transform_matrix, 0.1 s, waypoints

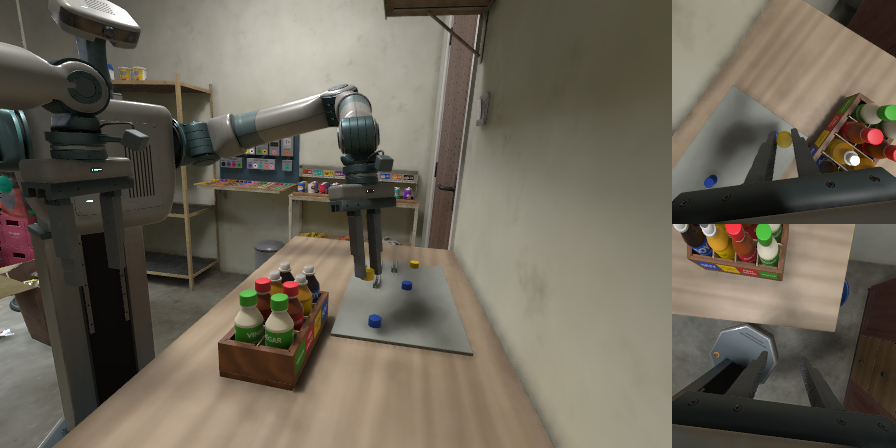R 410 -155 979, 0 0 -100, 40 -92 0, 60. L 684 203 944, 20 -8 -98, -36 -93 0, 27. Base. Camera 978 -325 1180, -56 79 -24, 81 59 4
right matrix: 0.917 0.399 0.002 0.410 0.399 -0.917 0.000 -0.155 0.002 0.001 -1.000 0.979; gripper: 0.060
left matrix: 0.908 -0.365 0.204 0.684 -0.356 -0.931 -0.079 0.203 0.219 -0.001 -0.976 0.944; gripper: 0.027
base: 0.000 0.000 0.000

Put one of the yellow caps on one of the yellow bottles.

right matrix: 0.918 0.397 0.000 0.410 0.397 -0.918 0.002 -0.155 0.001 -0.002 -1.000 0.979; gripper: 0.061
left matrix: 0.910 -0.366 0.194 0.565 -0.359 -0.931 -0.072 0.108 0.207 -0.004 -0.978 1.004; gripper: 0.000
base: -0.001 0.000 0.000
